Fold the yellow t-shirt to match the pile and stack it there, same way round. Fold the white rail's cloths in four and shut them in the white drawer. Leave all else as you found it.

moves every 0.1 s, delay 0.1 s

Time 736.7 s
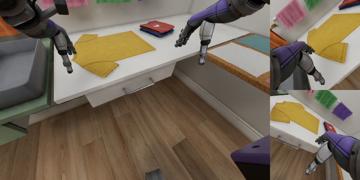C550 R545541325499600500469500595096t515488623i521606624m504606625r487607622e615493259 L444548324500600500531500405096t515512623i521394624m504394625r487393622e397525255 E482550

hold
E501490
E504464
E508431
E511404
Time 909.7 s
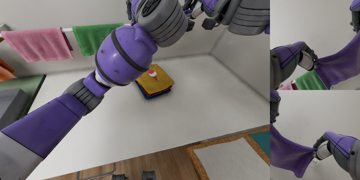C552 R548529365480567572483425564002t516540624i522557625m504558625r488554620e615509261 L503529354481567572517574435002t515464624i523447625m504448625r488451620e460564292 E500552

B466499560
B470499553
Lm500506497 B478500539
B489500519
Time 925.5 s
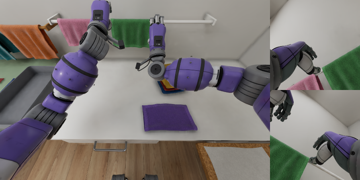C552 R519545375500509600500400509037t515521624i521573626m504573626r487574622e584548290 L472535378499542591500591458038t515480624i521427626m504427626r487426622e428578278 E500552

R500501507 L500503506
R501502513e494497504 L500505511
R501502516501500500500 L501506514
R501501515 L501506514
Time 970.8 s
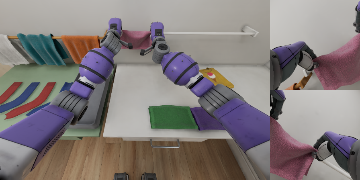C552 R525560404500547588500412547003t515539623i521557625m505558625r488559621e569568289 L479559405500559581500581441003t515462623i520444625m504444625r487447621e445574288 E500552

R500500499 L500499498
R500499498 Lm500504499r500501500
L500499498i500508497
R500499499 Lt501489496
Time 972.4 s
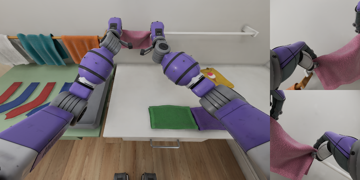C552 R525559403500548588500412548002t515539623i521557625m504557625r488558621e571568289 L479558403500559581500581441002t516462624i521445625m504445625r487452621e444575288 E500552

R501492494496500500500t502518493i499488496m500493497 L500494492501500500500m500506497
R501492493495500500500 L500494491t501479492e491501498
R500491492495500500500 L500493491i498514494m500507497e488499499
R500490491495500500500i500488495m500492497 L499492490e490499499
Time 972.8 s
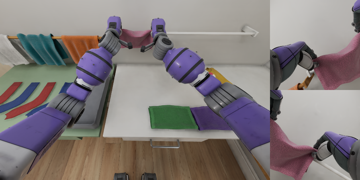C552 R525555399500555584500416555002t515540623i520556625m504557625r488557620e574565289 L479555399500558582500582442002t516461624i521444626m504444625r488453620e441575287 E500552

R499490491495500500500t503519492 L500491490
R500490490496500500500 L499490489t502479491
R500489489497500500500 L499490489499500500500
R499488488 L499489489498500500500
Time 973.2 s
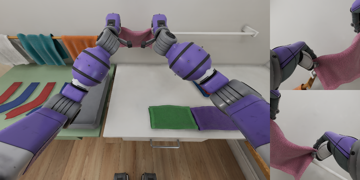C552 R525551395500559581500419559002t515539623i521556625m504556625r488557620e577562289 L478551394500559581500581441002t516461624i521444626m504444625r488453620e438576286 E500552

R499488488498500500500e509493500 L499488488498500500500
R500490488498500500500e509492500 L499489488498500500500
R499491487498500500500 L498491488498500500500
R499493487498500500500 L498494487498500500500
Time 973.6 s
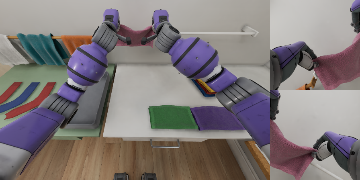C552 R524547390500561580500420561002t515539623i521556625m504556625r488557620e580560289 L478547390500561580500580439002t516461624i521444626m504444625r488453620e436575286 E500552

R499496487498500500500 L498498486497500500500
R499498486498500500500 L498498486
R499499486498500500500 L498499487498500500500
R498499487497500500500 L498499487498500500500
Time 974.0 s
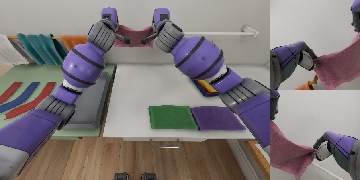C552 R524546384500563578500422563002t515539623i521556625m504556625r488557620e583560288 L477546384500563578500578437002t516461624i521444626m504445625r488453620e434576285 E500552

R498499487 L498499487498500500500
R498499487498500500500 L498499487498500500500
R499500488498500500500 L498500488498500500500
R498499489498500500500 L498500489498500500500e493499498
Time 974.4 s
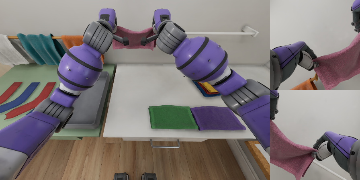C552 R523546378500565576500424565002t515539623i521556625m504556625r488557620e584560287 L476546378500565576500576435002t516461624i521444626m504445625r488453620e432577283 E500552

R499500490 L498500491498500500500
R499500491499500500500 L498499491
R499500492499500500500 L498500492499500500500
R499499496499500500500
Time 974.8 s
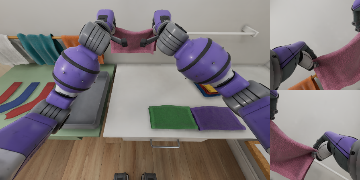C552 R523546374500567575500425567002t515539623i521556625m504556625r488557620e585561286 L475545374500567575500575433002t516461624i521444626m504445625r488453620e430578282 E500552

L500500499
hold
R500500500
hold
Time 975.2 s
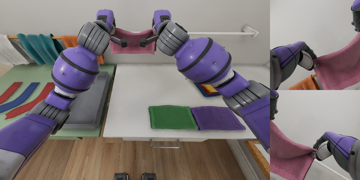C552 R523546374500567574500426567002t515539623i521556625m504556625r488557620e585561286 L475546374500567575500575433002t516461624i521444626m504445625r488453620e430578282 E500552

hold
hold
hold
hold
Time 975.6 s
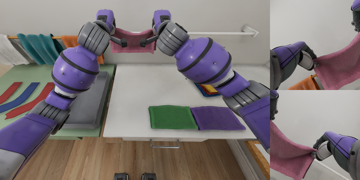C552 R523546374500567574500426567002t515539623i521556625m504556625r488557620e585561286 L475546374500567575500575433002t516461624i521444626m504445625r488453620e430578282 E500552

hold
hold
hold
hold
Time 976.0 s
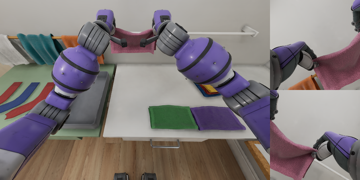C552 R523546374500567574500426567002t515539623i521556625m504556625r488557620e585561286 L475546374500567575500575433002t516461624i521444626m504445625r488453620e430578282 E500552

hold
hold
hold
R499502496 L498502496
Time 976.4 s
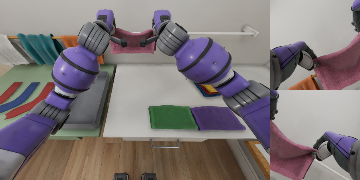C552 R523546374500567574500426567002t515539623i521556625m504556625r488557620e585561286 L475546374500567575500575433002t516461624i521444626m504445625r488453620e430578282 E500552

R497505491499500500500e503500498 L497505491499500500500
R496506489 L496506489
R496506488 L496506488499500500500
R496508488499500500500 L495507488
